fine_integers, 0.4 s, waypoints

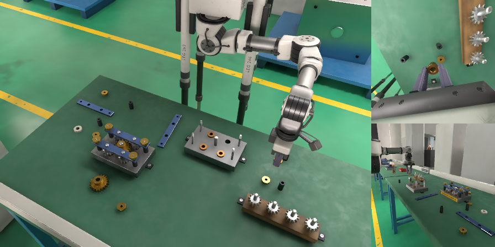R 659 340 109, 1 1 -100, 99 -16 1, 26. Base. Camera 1297 241 887, -65 -22 -73, -31 95 -1
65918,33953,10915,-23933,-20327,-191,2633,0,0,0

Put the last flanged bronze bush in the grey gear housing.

58845,19289,13732,-23957,-20353,-82,1644,-3,-1,0
